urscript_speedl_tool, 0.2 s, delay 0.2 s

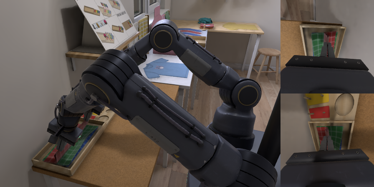R -255 569 771, -39 91 12, 87 41 -27, 2. L -312 567 585, -39 91 12, -87 -41 27, 2. Base. Camera 1405, -1 50 87, 100 1 0

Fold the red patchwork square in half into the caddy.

speedl(in_tool([0.003, 0.057, 0.019, 0.00, 0.00, 0.00]), a=5) # right
rq_move(246) # right
speedl(in_tool([-0.001, -0.053, 0.022, 0.05, 0.01, 0.00]), a=5) # left
rq_move(248) # left
set_base([0.000, 0.000, 0.00])
